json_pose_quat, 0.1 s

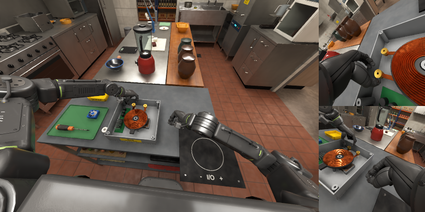R 399 -23 152, -6 43 -90, 99 16 1, 0, tips 13 36 102, 20 42 105, 4 41 105, -8 35 51, -18 34 46. L 567 228 86, -1 2 -100, -73 68 2, 36, tips 13 -15 104, 20 -63 105, 5 -63 105, -8 -34 56, -18 -33 50. Base. Head 6 51. Camera 129 8 624, 62 6 -78, 10 -99 0
{"right": {"position": [0.399, -0.023, 0.152], "rotation": [0.169, -0.631, -0.742, -0.149], "gripper": 0.000, "thumb": [0.013, 0.036, 0.102], "index": [0.020, 0.042, 0.105], "middle": [0.004, 0.041, 0.105], "ring": [-0.008, 0.035, 0.051], "little": [-0.018, 0.034, 0.046]}, "left": {"position": [0.567, 0.228, 0.086], "rotation": [0.002, 0.399, -0.917, -0.009], "gripper": 0.036, "thumb": [0.013, -0.015, 0.104], "index": [0.020, -0.063, 0.105], "middle": [0.005, -0.063, 0.105], "ring": [-0.008, -0.034, 0.056], "little": [-0.018, -0.033, 0.050]}, "base": [0.000, 0.000, 0.000], "head": [0.100, 0.899]}

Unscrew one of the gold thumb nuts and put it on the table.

{"right": {"position": [0.399, -0.022, 0.152], "rotation": [0.169, -0.631, -0.742, -0.148], "thumb": [0.014, 0.037, 0.102], "index": [0.020, 0.040, 0.104], "middle": [0.004, 0.040, 0.104]}, "left": {"position": [0.566, 0.229, 0.081], "rotation": [0.000, 0.201, -0.980, -0.002], "gripper": 0.037, "thumb": [0.013, -0.014, 0.104], "middle": [0.005, -0.064, 0.105], "little": [-0.017, -0.033, 0.049]}}
